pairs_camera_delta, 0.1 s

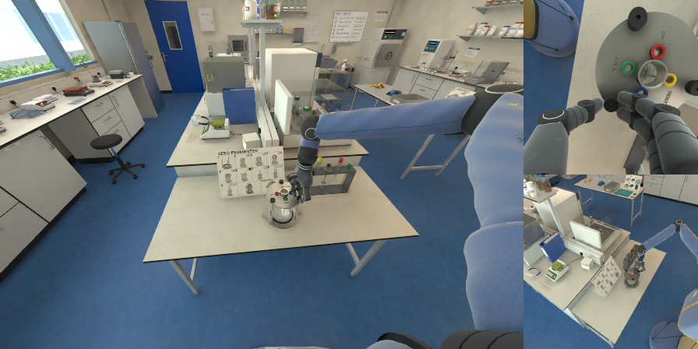R 186 106 857, 1 76 65, -30 -61 73, 22, tips 0 -24 177, 15 21 178, -15 21 178. Base. Camera 1642, 0 -76 -65

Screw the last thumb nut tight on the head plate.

position x=+2 y=-1 z=+1 rotation rx=-0.1 ry=-18.7 rz=-15.8 grip=+6 thumb thumb_x=+0 thumb_y=-3 thumb_z=+0 index index_x=+0 index_y=+4 index_z=+0 middle middle_x=+0 middle_y=+3 middle_z=+0 | base forward=+0 left=+0 turn_left=+0.0
